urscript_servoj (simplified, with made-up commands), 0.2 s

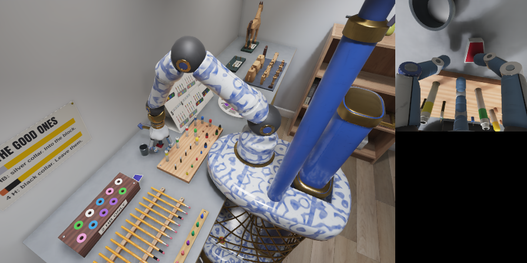R joints -27 44 -21 114 32 28 90, 474 73 39, 0 0 -100, -30 -95 0, 42, tips 0 -28 147, 27 15 148, -24 14 147. Torso joints 580. Base. Camera 10 593 822, 33 -63 -70, -88 -47 2
servoj([-0.4799, 0.7611, -0.3732, 1.9852, 0.5643, 0.4930, 1.5756])
rq_move(180)
set_thumb([0.000, -0.028, 0.147])
set_index([0.027, 0.015, 0.148])
set_middle([-0.024, 0.014, 0.147])
set_torso([0.580])
set_base([0.000, 0.000, 0.0000])

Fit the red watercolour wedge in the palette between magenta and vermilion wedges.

servoj([-0.4701, 0.7599, -0.3827, 1.9654, 0.5550, 0.5173, 1.5723])
rq_move(182)
set_index([0.025, 0.014, 0.147])
set_base([0.000, 0.000, 0.0003])
